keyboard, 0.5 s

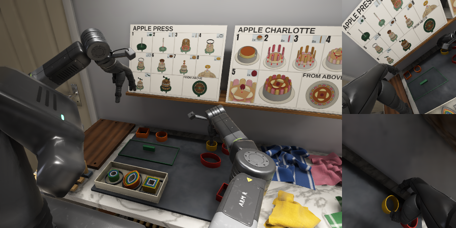R 187 573 802, 2 100 7, 29 -7 95, 56, tips 15 12 124, 24 82 126, 7 82 125, -10 40 66, -21 39 59. L -177 300 716, 0 100 0, -30 0 -95, 96, tips 15 12 123, 23 -106 124, 6 -106 125, -10 -40 66, -21 -39 60. Base. Camera 1505, -1 48 88, 100 2 0

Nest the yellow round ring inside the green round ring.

R> f24
